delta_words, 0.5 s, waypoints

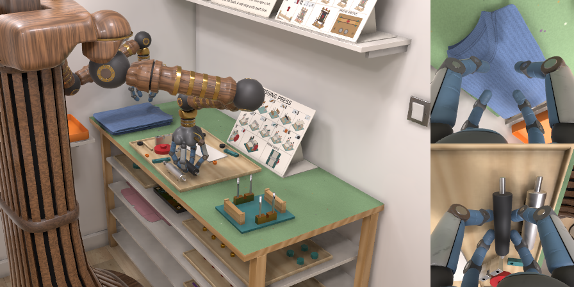R -99 993 2037, 0 100 0, -97 0 26, 44, tips 0 -32 178, 32 1 177, 1 32 177, -31 -1 177. L -340 894 2620, 0 100 0, 63 0 -78, 70, tips 0 45 179, 45 0 179, 0 -45 179, -45 0 179. Base. Camera 1030, 0 40 92, 100 -1 0

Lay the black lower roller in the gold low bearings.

R right 27 up 77 near 34 tipaway 0 close 15t500508496i486495494m495488495r513503494 L right 0 cw 1 close 1t500500500i500500500m500500500r500500500 B500500500
